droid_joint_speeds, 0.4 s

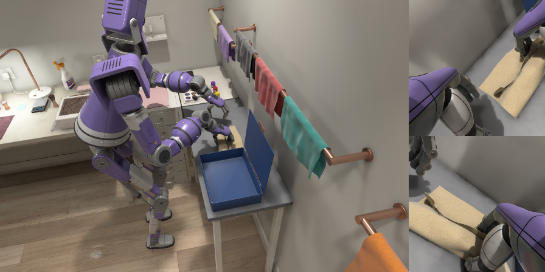R joints 32 14 -43 100 -9 -71 47, 444 -36 739, 0 0 -100, 100 1 0, 36, tips 15 21 125, 21 72 125, 4 72 125, -12 74 121. L joints 30 32 -30 109 21 -63 18, 453 141 778, -1 0 -100, -94 34 0, 59, tips 15 -9 124, 21 -84 125, 4 -84 125, -12 -84 122. Torso joints 459. Base. Camera 232 -1137 1757, 8 75 -65, 99 -16 -6

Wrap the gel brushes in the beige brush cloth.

[0.00, 0.00, 0.00, 0.00, 0.00, 0.00, 0.00, 0.66, 0.000, 0.000, 0.000, 0.000, 0.000, 0.000, 0.000, 0.000, 0.000, 0.000, 0.000, 0.000, 0.00, 0.00, 0.00, 0.00, 0.00, 0.00, 0.00, 0.38, 0.000, 0.000, 0.000, 0.000, 0.000, 0.000, 0.000, 0.000, 0.000, 0.000, 0.000, 0.000, 0.000, 0.000, 0.000, 0.000]
